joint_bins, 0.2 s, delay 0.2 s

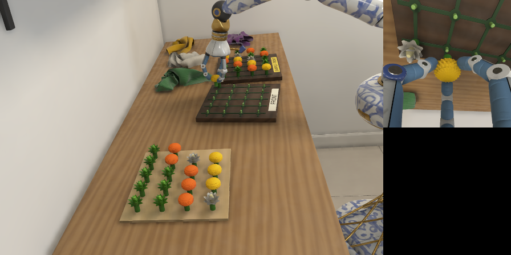R joints 32 57 -16 56 21 60 -93, 574 -404 91, 17 -5 -98, 71 70 9, 32, tips 0 -23 147, 21 12 147, -21 12 146. Torso joints 512. Base. Camera 986 1075 663, -17 -87 -45, -96 25 -11

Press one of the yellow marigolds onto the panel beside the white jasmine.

128 128 128 129 128 127 128 31 128 128 128 128 128 128 128 128 128 128 128 128 128
